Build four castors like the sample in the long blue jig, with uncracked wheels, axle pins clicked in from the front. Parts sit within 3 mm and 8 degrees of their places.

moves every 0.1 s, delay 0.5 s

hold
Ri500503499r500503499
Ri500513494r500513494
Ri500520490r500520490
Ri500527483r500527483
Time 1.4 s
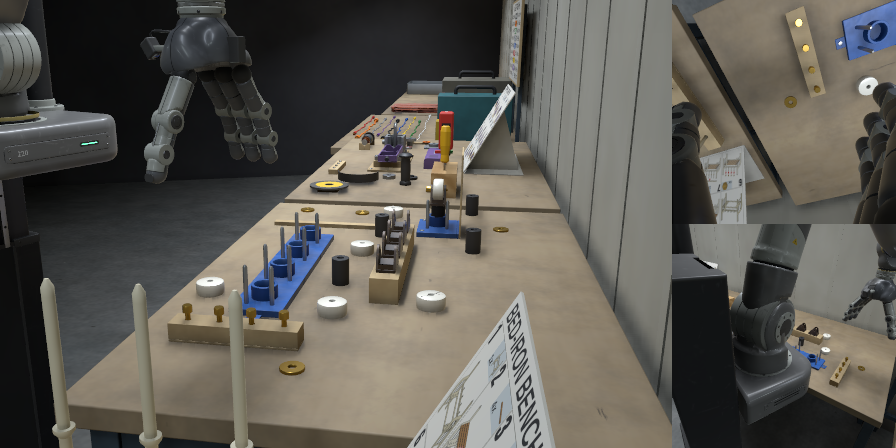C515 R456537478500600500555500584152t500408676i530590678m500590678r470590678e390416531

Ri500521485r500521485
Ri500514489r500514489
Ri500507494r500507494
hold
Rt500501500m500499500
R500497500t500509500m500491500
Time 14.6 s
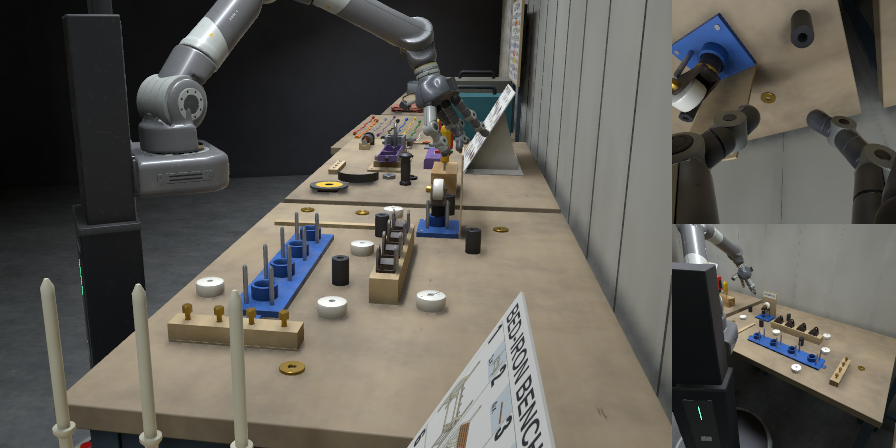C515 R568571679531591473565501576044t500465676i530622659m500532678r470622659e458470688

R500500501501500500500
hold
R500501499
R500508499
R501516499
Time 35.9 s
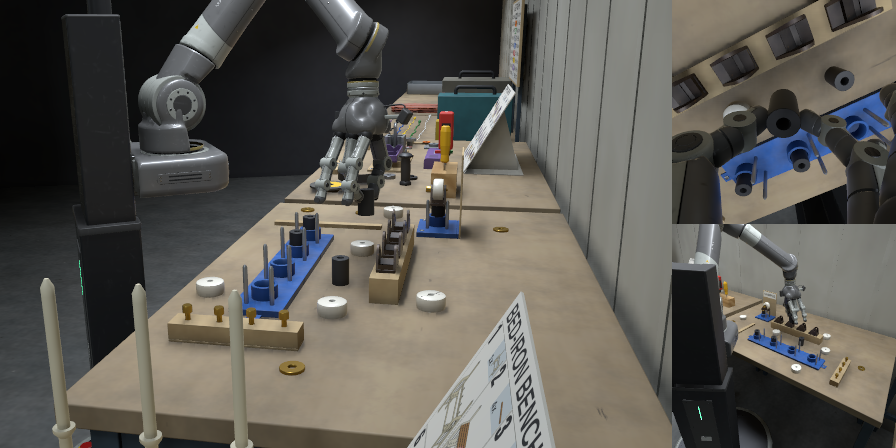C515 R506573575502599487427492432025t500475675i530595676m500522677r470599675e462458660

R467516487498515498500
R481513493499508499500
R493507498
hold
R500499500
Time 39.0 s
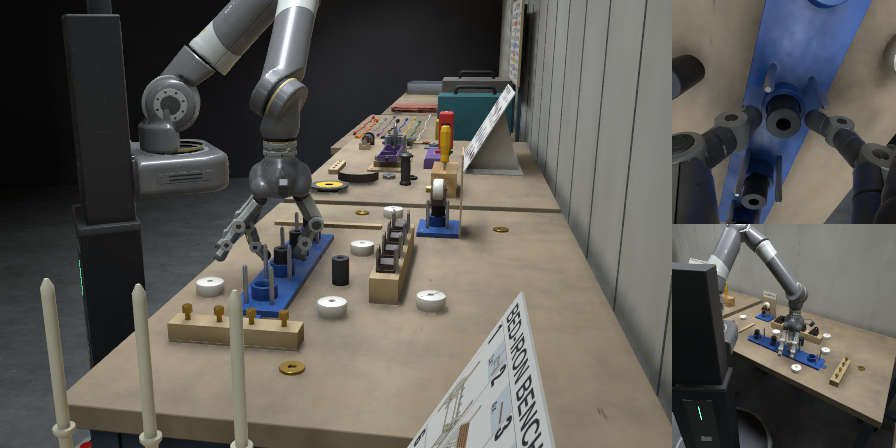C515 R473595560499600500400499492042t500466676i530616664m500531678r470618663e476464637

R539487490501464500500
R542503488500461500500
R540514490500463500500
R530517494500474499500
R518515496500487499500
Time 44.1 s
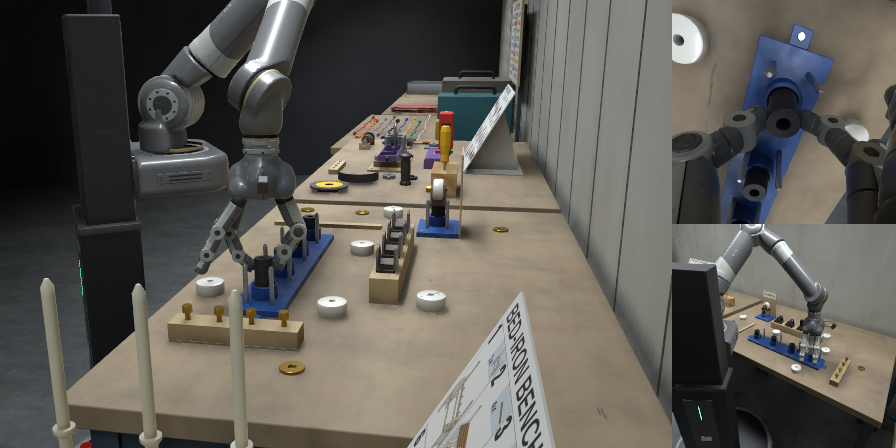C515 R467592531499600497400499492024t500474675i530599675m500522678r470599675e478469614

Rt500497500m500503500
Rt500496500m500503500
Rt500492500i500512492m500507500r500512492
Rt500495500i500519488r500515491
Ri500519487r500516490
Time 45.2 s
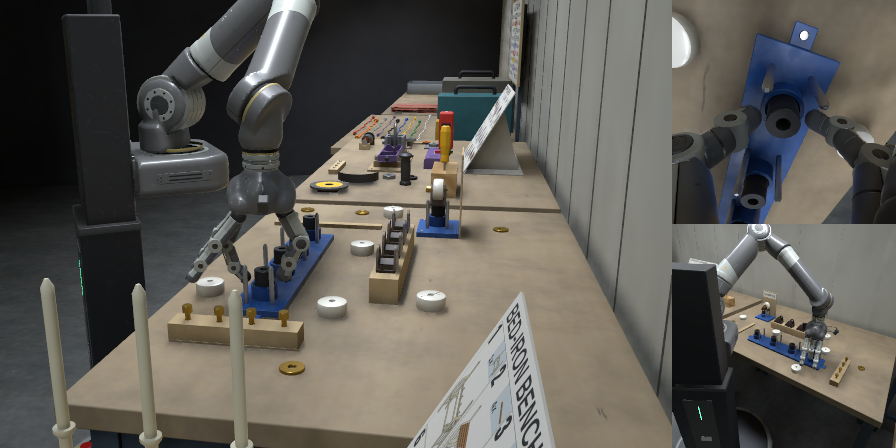C515 R467595530499600501400499492042t500466675i530618663m500531678r470616665e479471612

R500486501
R499492500
hold
hold
hold
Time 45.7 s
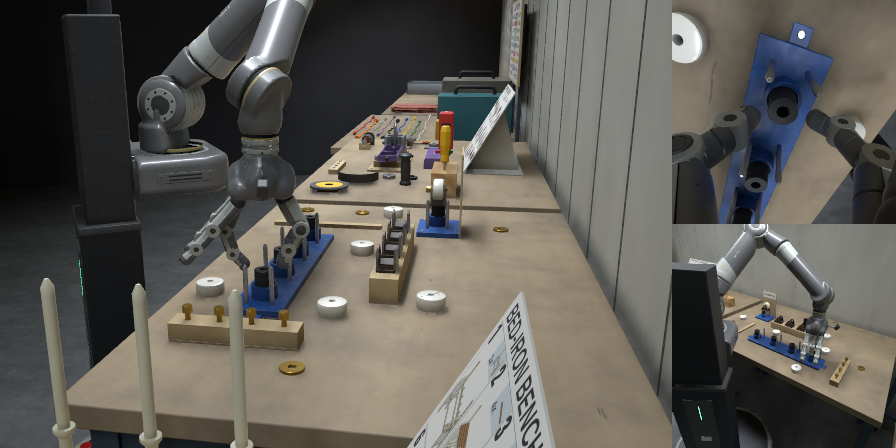C515 R467587530499600500400499492043t500466675i530623658m500532678r470623659e476467615

Rt500500501m500501500
Rt500492503m500509502
Rt500473506m500527505
Rt500455503m500540503
Rt500451497m500547497
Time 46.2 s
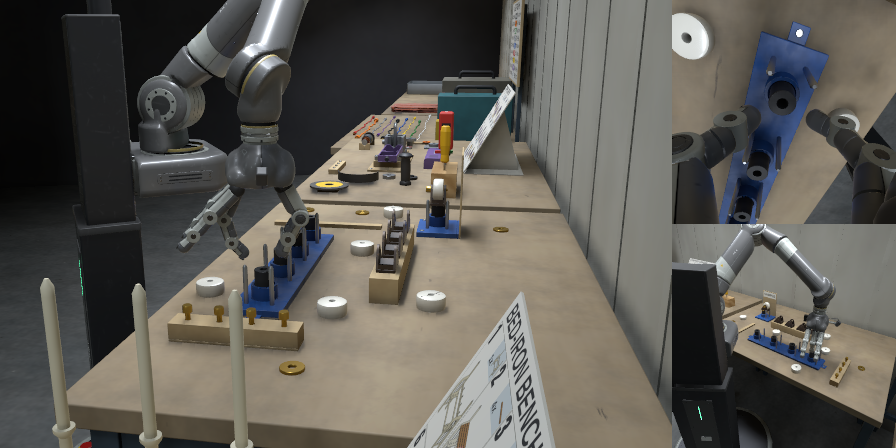C515 R467584530499600500400499492043t500466675i530624657m500532678r470624657e475466615

Rt500467496m500534495
Rt500484496m500518496
Rt500491497
Rt500494497
R501499502500499500500t500500498m500497499
R503495510500495500500t500510499m500489499
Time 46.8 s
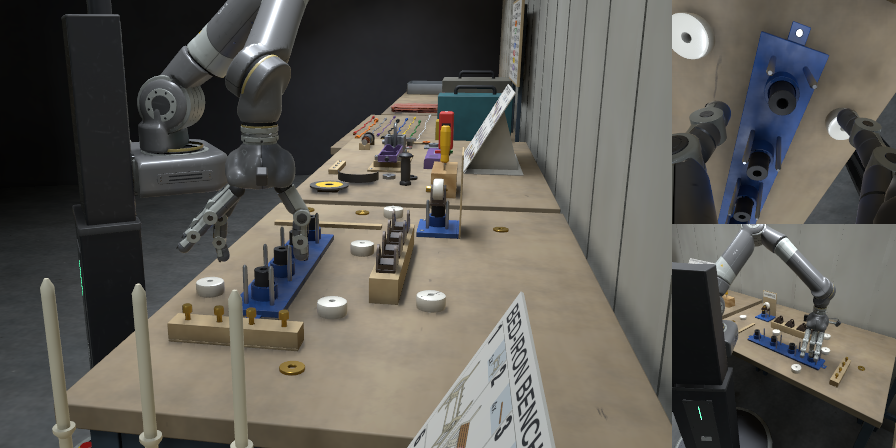C515 R467584530499600501400499492136t500420680i530624657m500579681r470624657e475466615

R507491521500489500500t500512500m500489500
R512490538500478500500t500511500m500489500
R516492551501468501500t500508500m500488500
R518495556501462501500t500507500m500489500
R518497555501460501500t500506500m500489500
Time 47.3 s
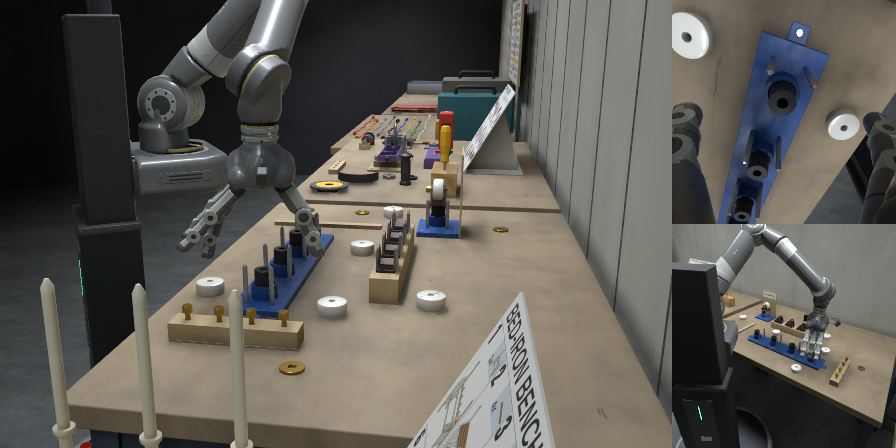C515 R467584531499600501400499490152t500410676i530625657m500587678r470624657e474465617

R517497552502459502500t500506500m500489500
R516497549503460502500t500507499m500489500
R515498548503460501500t500508499m500489500
R514500546503460501500t500508500m500488500
R514501545503459501500t500509500m500488497
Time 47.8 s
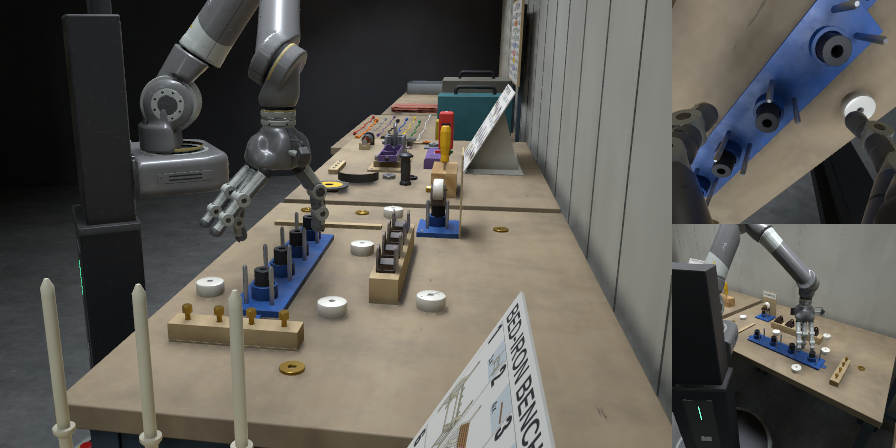C515 R475580555498600500420498440119t500426676i530625657m500568678r470624657e458451635

R514502543503460501500t500509500m500488491
R514503542503460501500t500510500m500487485
R514504542504460501500t500509500m500488486
R513504542504460500500t500509500m500497493
R513503542504460500500t500511493m500497496
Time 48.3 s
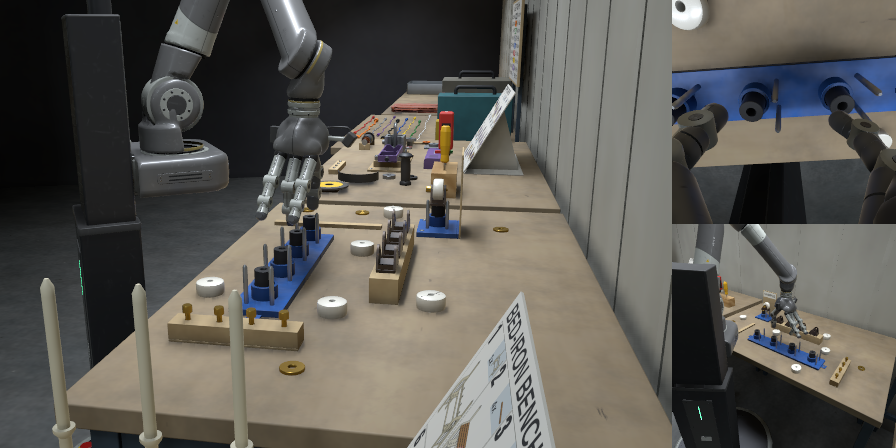C515 R483579582495600500486500401092t500436676i530625657m500551678r470624657e441443640

R513503542504460500500t500512489m500498498
R514504542504460500500t500512485
R514505542504459501500t500511489m500498499
R513506542504460501500t500506500i500497502m500493498r500497502
R514507542505460500500t500495505i500500499m500500501r500501500
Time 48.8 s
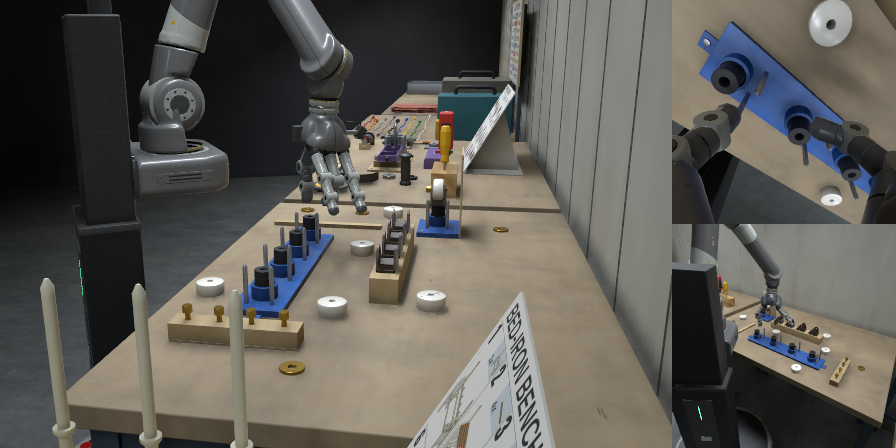C515 R490581606493600501560505420062t500449676i530625657m500534662r470624657e436441641

R514508543505460500500t500498500i500501499m500502501
R514508544505460500500t500501494m500503501
R515508546505460500500t500504494e515508515
R516509548506460500500t500502498i500498502m500495498r500498502e516509516
R516510549506460500500t500505499i500493506m500488495r500493506
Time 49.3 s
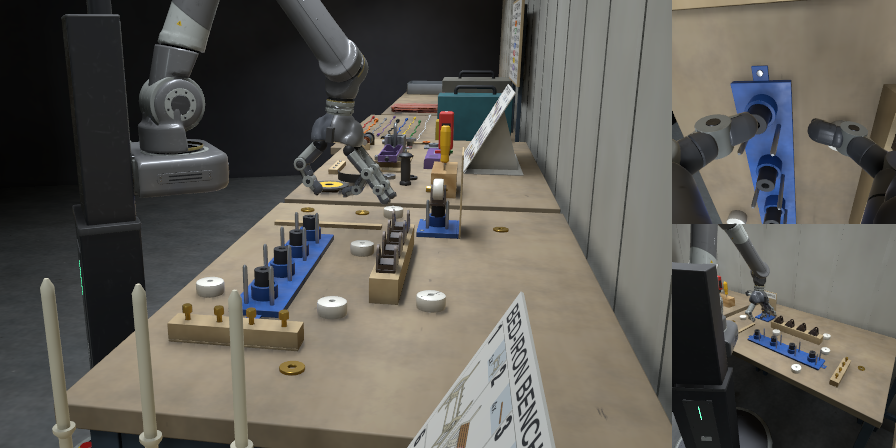C515 R497584629490600501599510487040t500465663i530623659m500529659r470623658e439443646

R517511551506461500500t500499500i500501500m500499500r500499500
R518513554506461500500t500500499m500505502r500502498
R518515554505464500500
R516516550505470500500
R511515536504480500500
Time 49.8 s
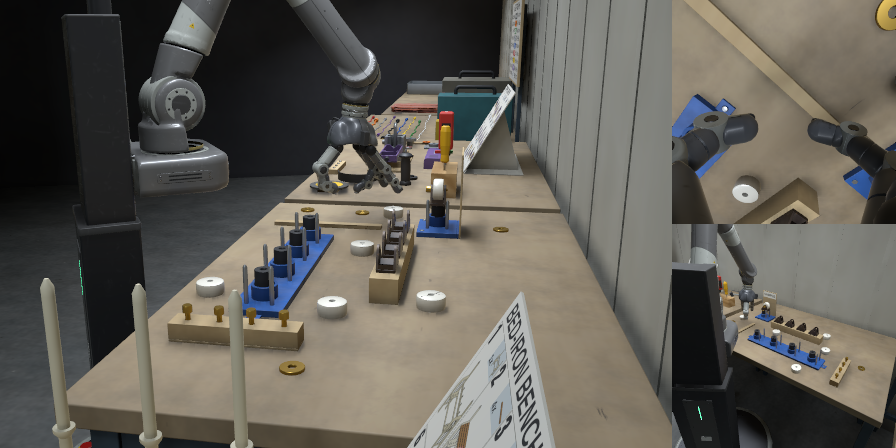C515 R505589655488599502579508561040t500465659i530624658m500529659r470624657e448447654

R507513520503490499500
R504508507502496499500
R501503501
hold
hold
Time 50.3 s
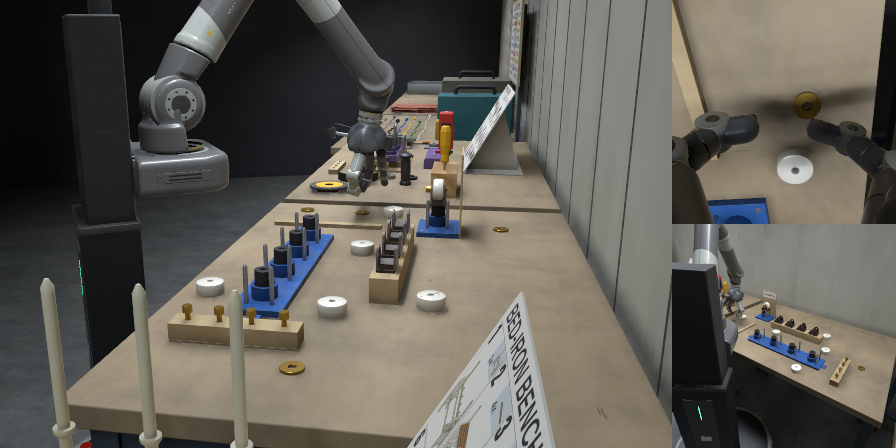C515 R514596683486599502524502597041t500466658i530625657m500531660r470625656e460456663

R500506497
R500513495
R500517496
R499518498
R499515499
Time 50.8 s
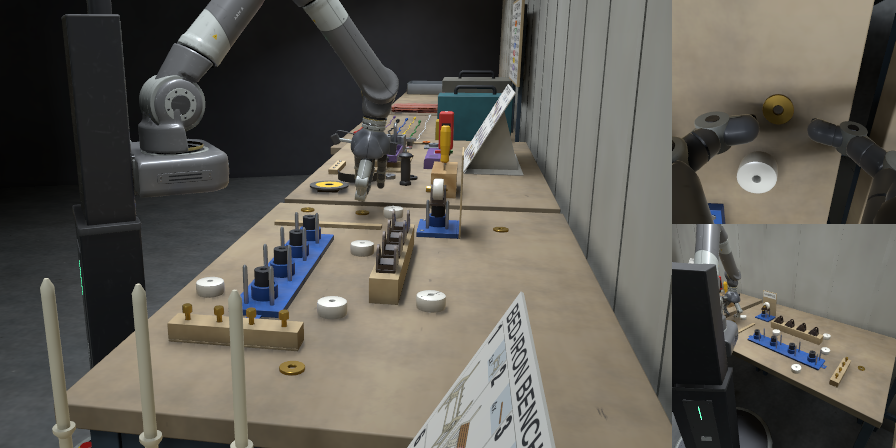C515 R515599686486599503518500598042t500466658i530625657m500531660r470625656e461458663

R500511500t500506500m500496500
R500505500t500507500m500495500
R500502500m500495500
Rt500504500m500495500
Rm500495500
